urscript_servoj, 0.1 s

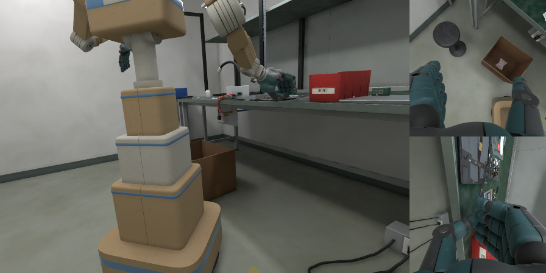R joints -29 26 99 -41 -38 85, 331 -591 809, 62 -62 -49, 34 -35 87, 0, tips 0 -11 178, 43 4 177, 14 4 177, -14 4 177, -43 4 177. L joints 25 49 94 48 -90 100, 606 463 1063, 44 0 -90, -1 -100 0, 156, tips 0 97 180, 43 -93 183, 14 -93 183, -14 -93 183, -43 -93 183. Torso joints 622. Camera -862 -531 858, 93 31 -22, 30 -95 -7
servoj([-0.5012, 0.4549, 1.7223, -0.7120, -0.6547, 1.4902]) # right
rq_move(255) # right
set_thumb([0.000, -0.011, 0.178]) # right
set_index([0.043, 0.004, 0.177]) # right
set_middle([0.014, 0.004, 0.177]) # right
set_ring([-0.014, 0.004, 0.177]) # right
set_little([-0.043, 0.004, 0.177]) # right
servoj([0.4438, 0.8613, 1.6339, 0.8312, -1.5791, 1.7389]) # left
rq_move(0) # left
set_thumb([0.000, 0.097, 0.180]) # left
set_index([0.043, -0.093, 0.183]) # left
set_middle([0.014, -0.093, 0.183]) # left
set_ring([-0.014, -0.093, 0.183]) # left
set_little([-0.043, -0.093, 0.183]) # left
set_torso([0.622])

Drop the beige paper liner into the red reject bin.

servoj([-0.4917, 0.5863, 1.8297, -0.4185, -0.7871, 1.3417]) # right
set_thumb([0.000, -0.006, 0.176]) # right
set_index([0.043, 0.000, 0.176]) # right
set_middle([0.014, 0.000, 0.176]) # right
set_ring([-0.014, 0.000, 0.175]) # right
set_little([-0.043, 0.000, 0.176]) # right
